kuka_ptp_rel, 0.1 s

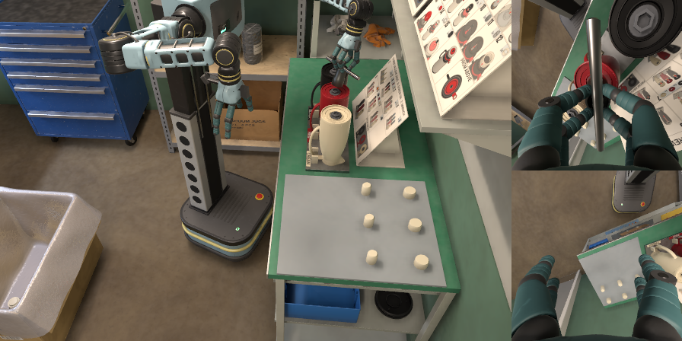R joints 9 105 3 111 -72 96 111, 382 -418 491, 0 0 -100, 0 100 0, 112, tips 19 -66 131, 19 66 131, -19 66 131, -19 -66 131. L joints 65 44 -63 89 -92 92 96, 501 176 338, -11 -27 -96, 55 79 -28, 8, tips 21 12 129, 19 -12 130, -19 -11 130, -19 14 130. Torso joints 910. Base. Camera 922 -1223 1284, -35 59 -72, 88 47 -4

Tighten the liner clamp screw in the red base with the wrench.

L: PTP_REL {A1 -0.09, A2 -0.12, A3 -0.03, A4 0.07, A5 -0.22, A6 -0.23, A7 2.56}
L: GRIP(0.0)
